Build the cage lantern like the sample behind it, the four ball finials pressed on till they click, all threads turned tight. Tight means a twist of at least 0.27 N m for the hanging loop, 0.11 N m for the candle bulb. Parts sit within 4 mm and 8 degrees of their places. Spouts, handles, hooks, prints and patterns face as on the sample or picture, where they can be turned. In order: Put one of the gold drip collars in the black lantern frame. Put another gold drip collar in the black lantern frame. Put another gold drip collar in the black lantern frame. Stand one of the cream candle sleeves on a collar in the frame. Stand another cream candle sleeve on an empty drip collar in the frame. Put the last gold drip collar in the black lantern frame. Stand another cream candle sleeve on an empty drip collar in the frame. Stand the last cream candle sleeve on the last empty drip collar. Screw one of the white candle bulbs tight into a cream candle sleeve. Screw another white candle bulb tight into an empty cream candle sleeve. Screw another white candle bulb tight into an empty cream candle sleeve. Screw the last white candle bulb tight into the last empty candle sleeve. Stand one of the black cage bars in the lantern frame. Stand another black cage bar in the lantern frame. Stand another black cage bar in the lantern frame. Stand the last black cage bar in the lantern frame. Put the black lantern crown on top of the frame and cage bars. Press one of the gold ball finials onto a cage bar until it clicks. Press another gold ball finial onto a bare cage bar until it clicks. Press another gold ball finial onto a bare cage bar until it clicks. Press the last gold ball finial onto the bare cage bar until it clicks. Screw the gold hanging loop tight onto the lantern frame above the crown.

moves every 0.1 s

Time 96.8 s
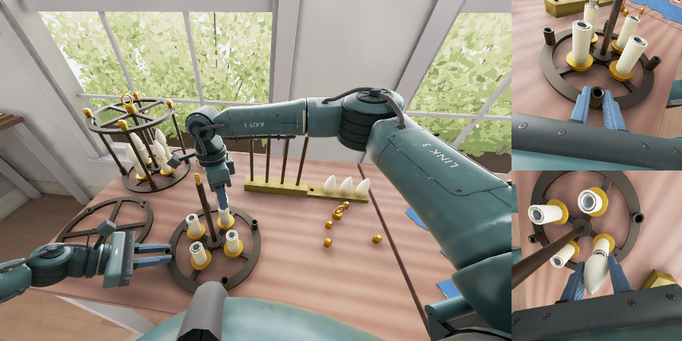C541 R480603329506599486465516593034e548539319 L446626304580550533539500408020e369558231

R500502500500544501500
R499502500500554500500
R499502500500555500500
R500502500500554500500
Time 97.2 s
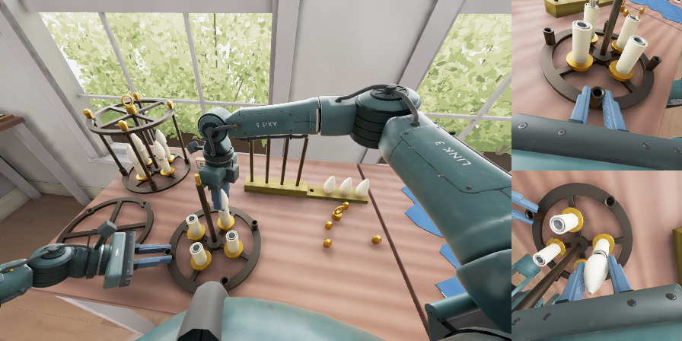C541 R479603329494599486540515590034e553538319 L446627304580550533539500408020e369558231

R500502500499555500500
R500502500499555500500e510491499
R500502500499555499500
R500502500499555499500
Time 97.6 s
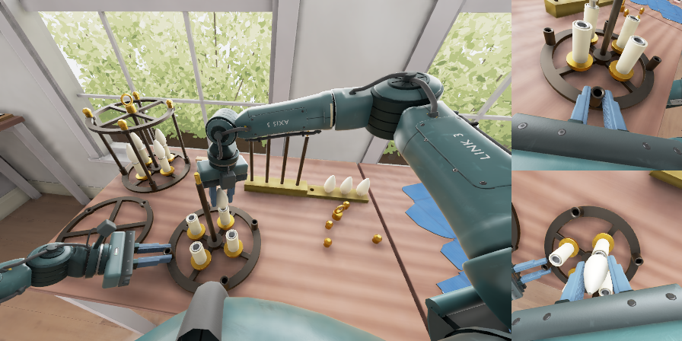C541 R479602330486599495593515534034e558534319 L446626304580550533539500408020e369558231

R501503500499555500500
R501503500500555500500
R501503501499554499500
R502503501499554499500
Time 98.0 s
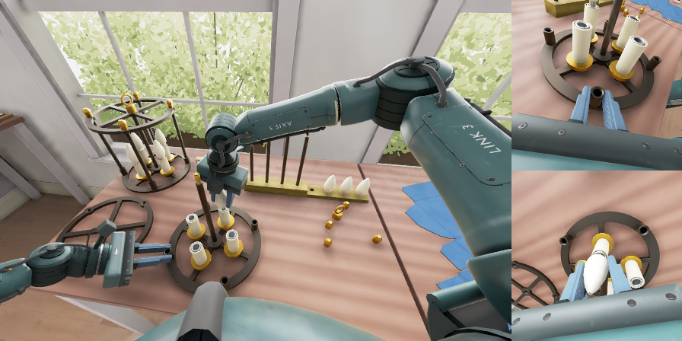C541 R479603330486599505593515466034e558529318 L446626304580550533539500408020e369558231

R502503501500551499500e489487497
R502502501500533499500 Le500498502
hold
hold
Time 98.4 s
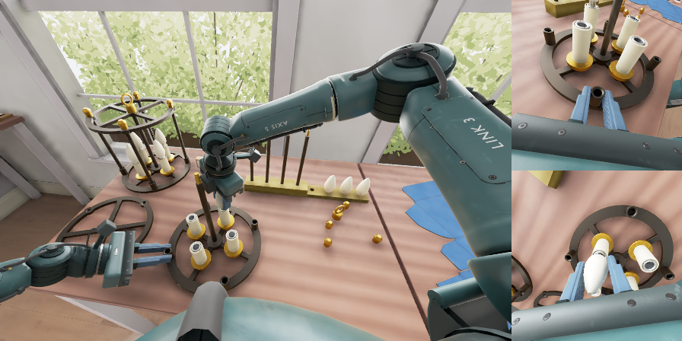C541 R479603330490599511566515426034e555525317 L446626304580550533539500408020e369557232

hold
R501502500500479499510
R501502500500456500507
R500501500500446500500
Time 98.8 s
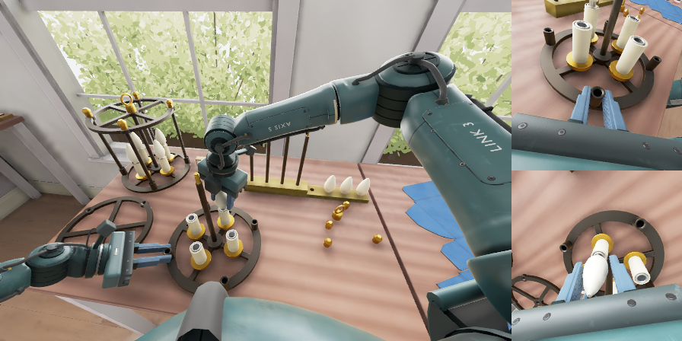C541 R479603330486599506590515459041e557527318 L446626304580550533539500408020e369557232

R500500499500446500500
R499500498500446500500
R499500499500445501500
R500500499500445500500
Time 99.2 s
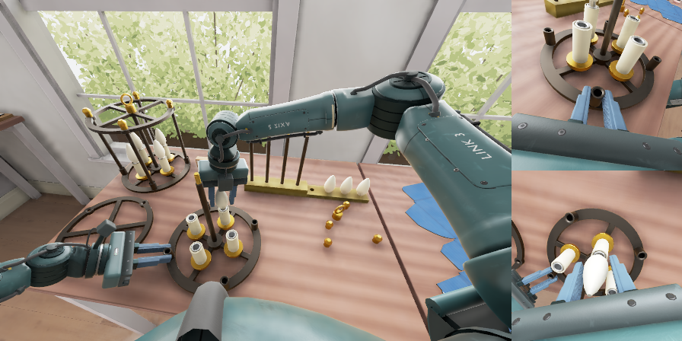C541 R479603329486599494592515536041e558533319 L446626304580550533539500408020e369557232

R500500499500445500500e491507501
R500500499500446501500
R501500499500446501500
R501500500501445500500
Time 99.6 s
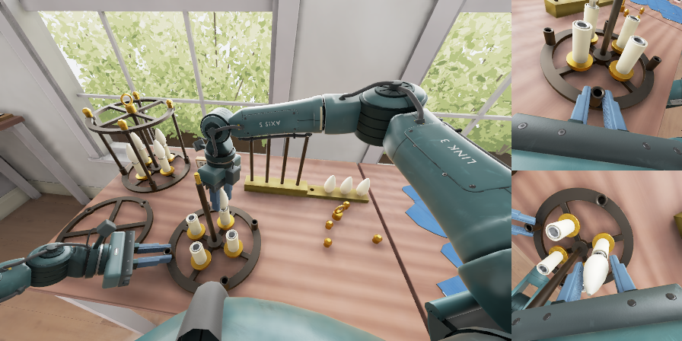C541 R480603329494599486538515591041e555537319 L446626304580550533539500408020e369557232

R500500500501446500500
R501500500500446500500
R501500500500449500500
R501500500500468500500
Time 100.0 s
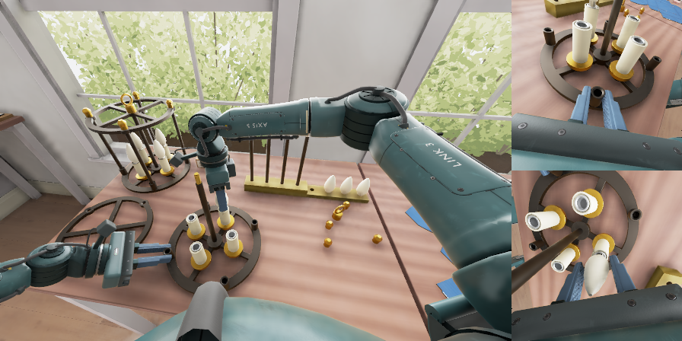C541 R480603329505599486466515593041e549539319 L446626304580550533539500408020e369557232

R500500501500488500500
hold
R500500500
R500500499500504500488
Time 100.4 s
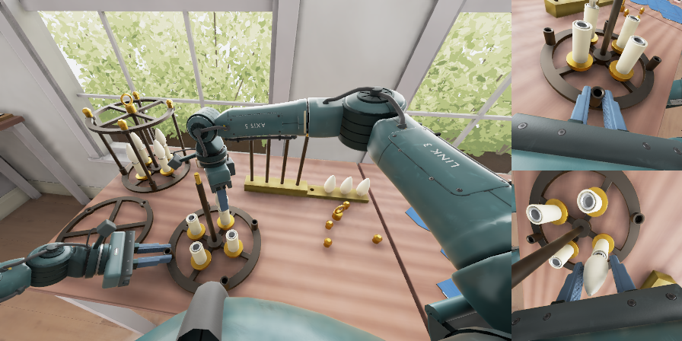C541 R480603329506599486462515591039e548539319 L446626304580550533539500408020e369557232

R500500500500523500500
R500500500500543500500e510496501
R500500500500552500500
R500500500500554500500
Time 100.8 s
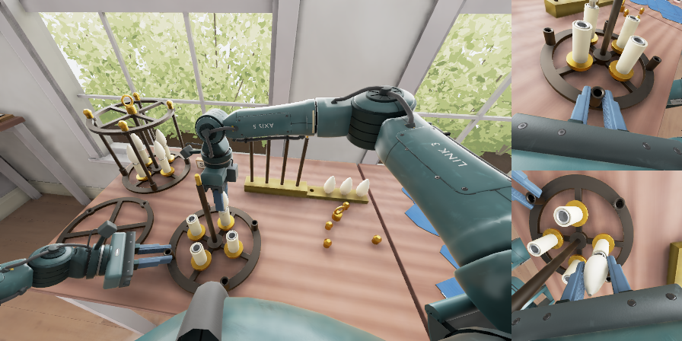C541 R479604329497599486521515597033e552539319 L446627304580550533539500408020e369558232

R500500500500555500500
R500500500500555500500
R500500500499554500500e509490499
R500500500499554500500
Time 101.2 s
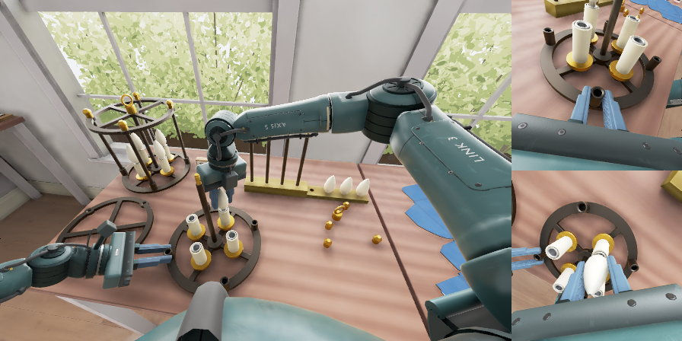C541 R479604329487599493585515551033e557535319 L446626304580550533539500408020e369557232

R501500500499554500500
R501500501499554500500
R501500501499554500500
R501500501499555500500
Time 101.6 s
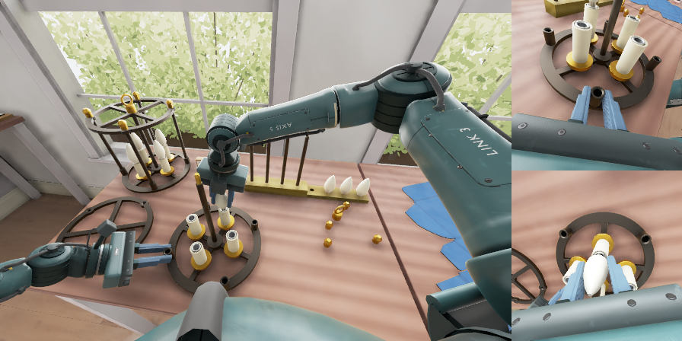C541 R479604330486599504596515475033e558530318 L446626304580550533539500408020e369557232

R502500501499555500500e492485497
R502500501499550500500
R502500501500532499500
R501500500500513499500
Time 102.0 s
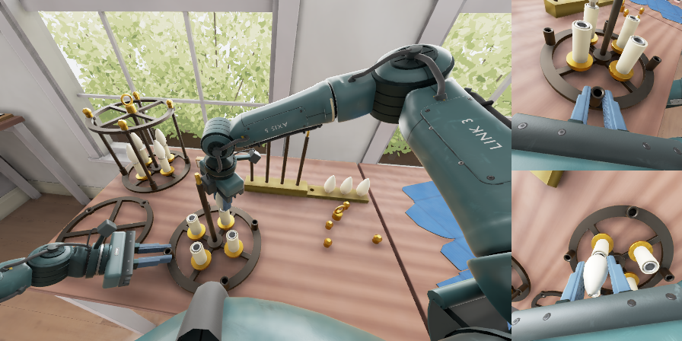C541 R479604330489599510567515427033e555525317 L446626304580550533539500408020e369557232

hold
hold
R501500500500477500510
R501500500500455500508
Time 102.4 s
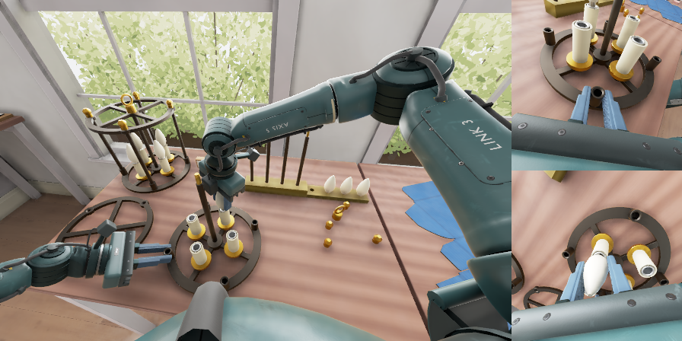C541 R479604330488599508580515441038e556526318 L446626304580550533539500408020e369557232

R500500499500446500500
R499500499500445500500
R499500499500446500500
R500500500500446501500
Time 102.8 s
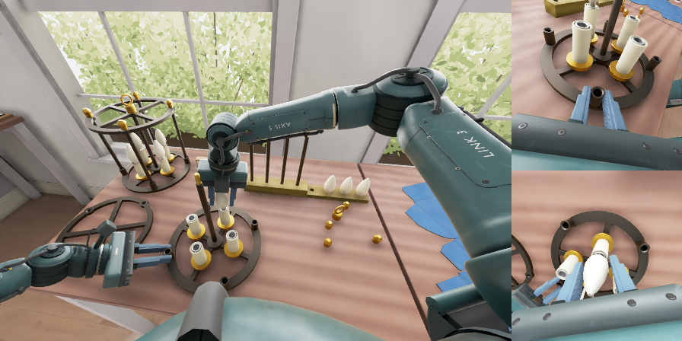C541 R479604329486599497598514517041e558532319 L446626304580550533539500408020e369557232

R500500499500445501500
R500500499501445500500
R500500499501446500500e489507501
R500500499500445500500
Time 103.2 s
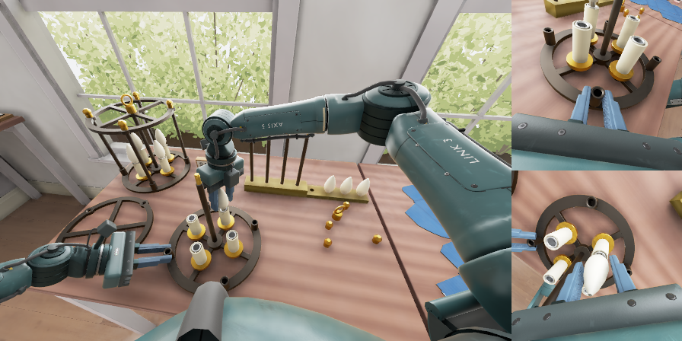C541 R479604329492599488556515582041e556537319 L446627304580550533539500408020e369558232

R500499500500445501500
R501500500500446501500
R501500500500446500500
R501500500500449500500
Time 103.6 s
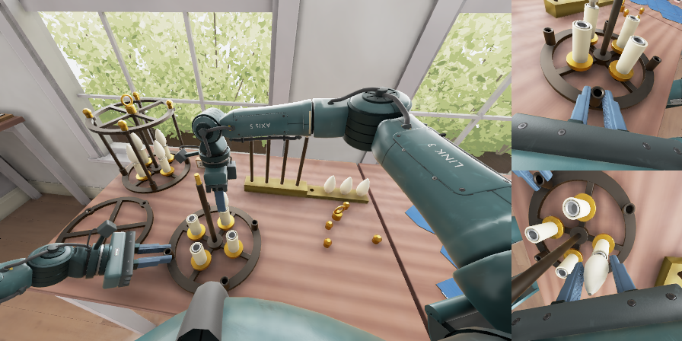C541 R480604329503599485480515597041e550539319 L446627304580550533539500408020e369558232

R500500500500468500500
R500500501501488500500
hold
hold
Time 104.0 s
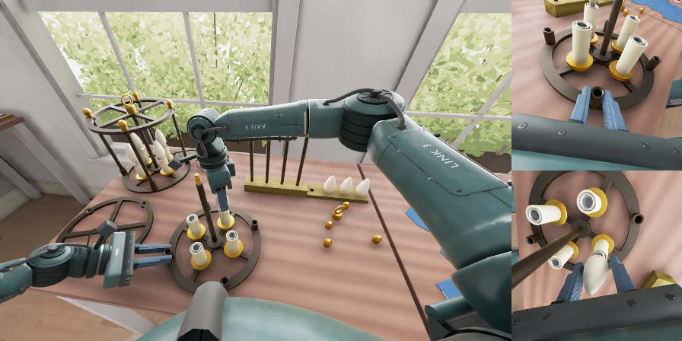C541 R480604329505599487462514591041e548540319 L446627304580550533539500408020e369558232

R500500499500523500488e505496500
R500501499499545500500
R500500500499554500500
R500500500500554500500
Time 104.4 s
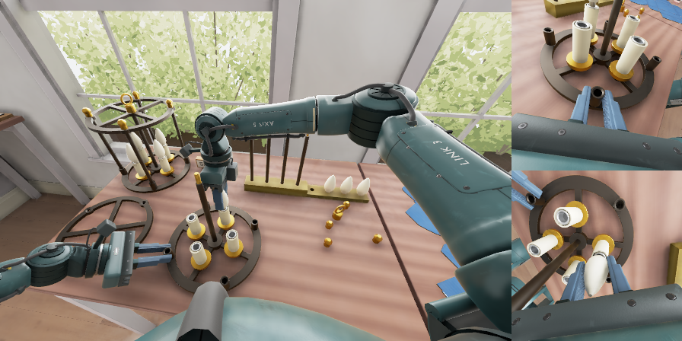C541 R479603329496599486521515597033e552538319 L446626304580550533539500408020e369557232

R500500500499555500500
R500500500499555500500
R501500500499554499500
R501500500499554500500e506489499
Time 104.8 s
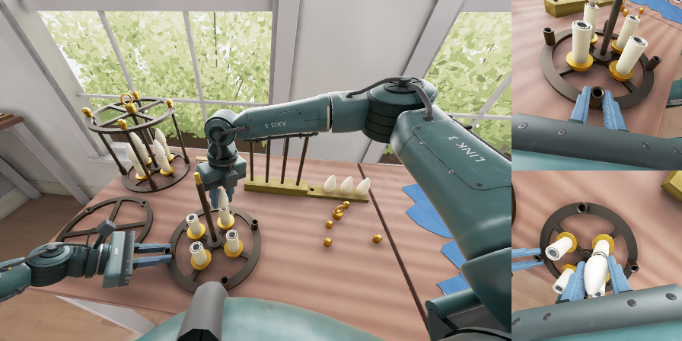C541 R479603330487599493585515551033e557535319 L446626304580550533539500408020e369557232

R501500500499554500500
R501501500499554500500
R501501500499554500500
R501501500499554500500
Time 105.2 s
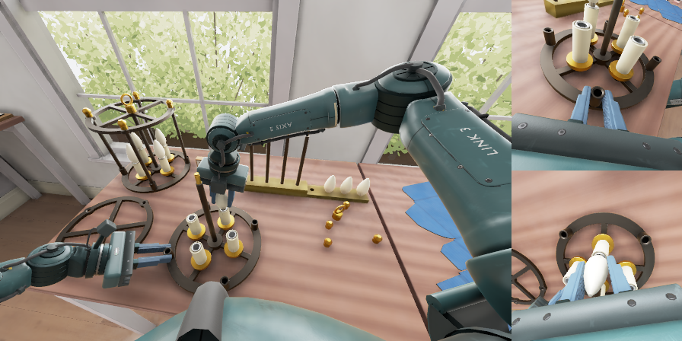C541 R479603330485599503598515485033e558530318 L446626304580550533538500408020e369557232

R501501500499555500500e491485497
R501501500499551500500
R501501500499532500500
hold
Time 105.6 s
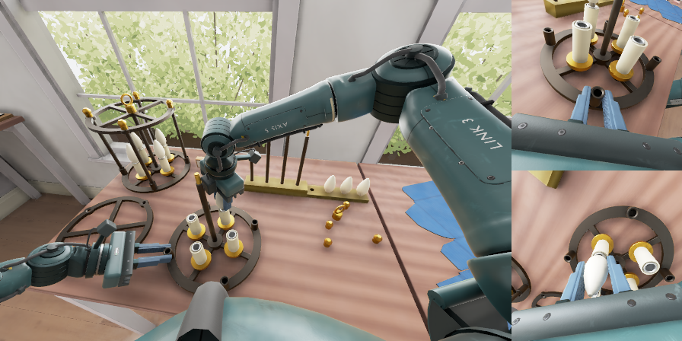C541 R479604330490599511567515427033e555525317 L446626304580550533539500408020e369557232

R500500500500502500500
hold
hold
R500500499500478500510
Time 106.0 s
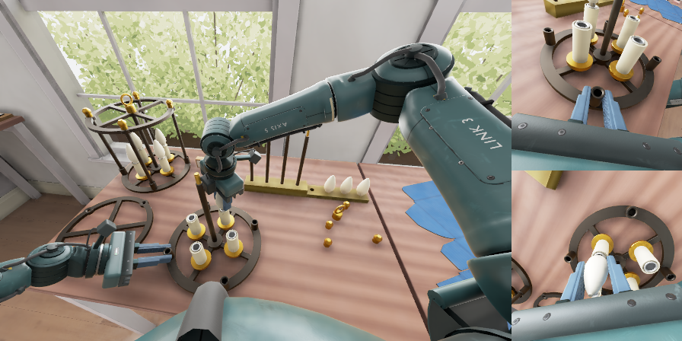C541 R479604330490599510568515428033e555525317 L446626304580550533539500408020e369557232

R500500499500455500508
R499500499500446500500
R499500500500446501500
R499500499500446501500
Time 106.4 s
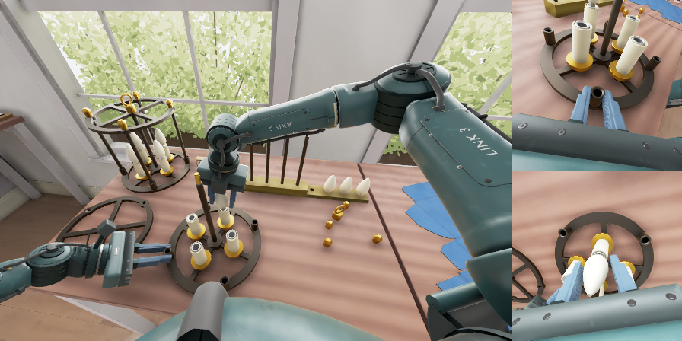C541 R479604330485599500599515497043e558530318 L446626304580550533539500408020e369557232

R500500499500445501500
R500500499501445500500
R500500499501446500500e492507501
R500500499500446500500
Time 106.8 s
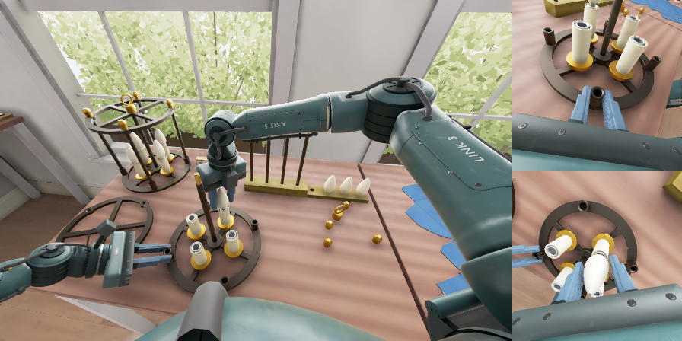C541 R479604329490599490571515569041e557535319 L446626304580550533539500408020e369557232

R501500499500446500500
R501500500500445501500
R500500500500445501500
R500500500501446500500
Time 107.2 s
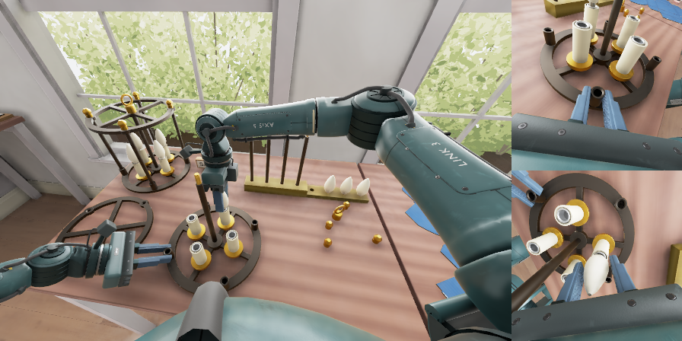C541 R480604329500599485499515599041e552539319 L446626304580550533539500408020e369557232

R500500500501449500500
R501500501500468500500
R501500501500488500500
hold
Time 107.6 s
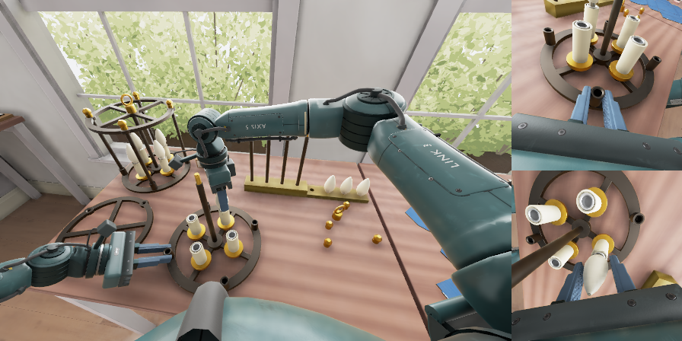C541 R480604329505599486462515591041e548539319 L446626304580550533539500408020e369557232

hold
R500500499500522500488
R499500499500545500500e512495500
R500500500500554500500
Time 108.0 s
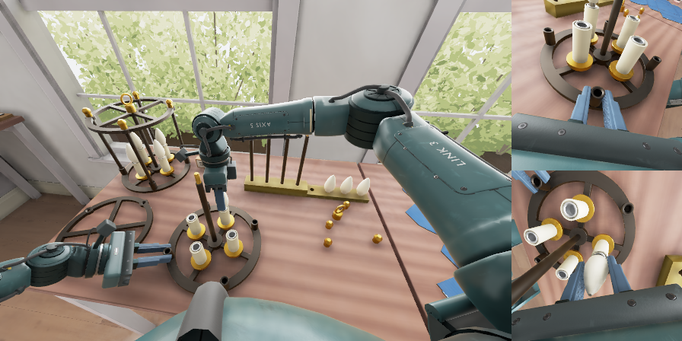C541 R480603329499599486502514599033e550538319 L446626304580550533539500408020e369557232

R499500500499554500500
R500500500499554500500
R500500500500554500500
R500500500499554500500
